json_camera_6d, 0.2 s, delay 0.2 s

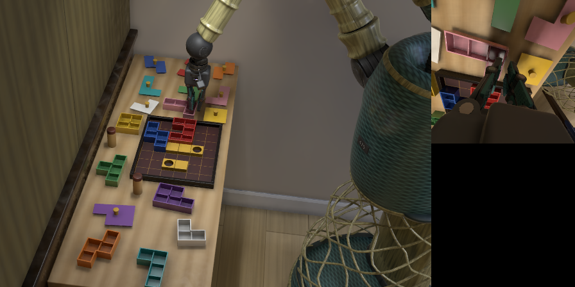R -68 -142 2054, -7 75 65, 99 14 -6, 15. Camera 1291, 7 -75 -65
{"arm": {"position": [-0.068, -0.142, 2.054], "rotation": [0.139, -0.642, 0.754, 0.988, 0.142, -0.061], "gripper": 0.015}}

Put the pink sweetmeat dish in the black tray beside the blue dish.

{"arm": {"position": [-0.071, -0.128, 2.069], "rotation": [0.139, -0.641, 0.755, 0.988, 0.143, -0.060], "gripper": 0.015}}
